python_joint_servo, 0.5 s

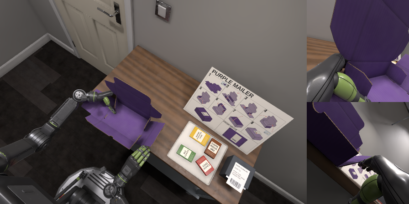R joints 22 42 -78 114 -70 -81 94, 450 -162 857, 87 -19 -46, 48 8 87, 96, tips 15 -11 123, 21 104 125, 4 104 125, -13 105 122, -28 103 103. L joints 27 12 -5 73 84 -55 -11, 592 92 880, 3 -90 -43, -95 11 -28, 95, tips 15 7 124, 21 -103 125, 4 -104 125, -13 -105 121, -28 -102 103. Torso joints 404. Base. Camera 326 -237 1810, 38 19 -91, 57 -82 7
right.servo_j([0.385, 0.729, -1.362, 1.997, -1.230, -1.422, 1.633])
right.gripper.move(0.096)
right.move_thumb(0.015, -0.011, 0.123)
right.move_index(0.021, 0.104, 0.125)
right.move_middle(0.004, 0.104, 0.125)
right.move_ring(-0.013, 0.105, 0.122)
right.move_little(-0.028, 0.103, 0.103)
left.servo_j([0.473, 0.218, -0.090, 1.268, 1.474, -0.956, -0.192])
left.gripper.move(0.095)
left.move_thumb(0.015, 0.007, 0.124)
left.move_index(0.021, -0.103, 0.125)
left.move_middle(0.004, -0.104, 0.125)
left.move_ring(-0.013, -0.105, 0.121)
left.move_little(-0.028, -0.102, 0.103)
torso.move(0.404)
base.move(0.000, 0.000, 0.000)

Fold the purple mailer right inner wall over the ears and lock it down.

right.servo_j([0.536, 0.777, -1.275, 2.297, -0.737, -1.384, 1.348])
right.move_thumb(0.015, -0.011, 0.124)
right.move_index(0.022, 0.110, 0.122)
left.servo_j([0.472, 0.215, -0.087, 1.251, 1.480, -0.956, -0.234])
left.gripper.move(0.093)
left.move_thumb(0.003, 0.004, 0.122)
left.move_index(0.021, -0.105, 0.124)
left.move_little(-0.028, -0.104, 0.103)
torso.move(0.403)
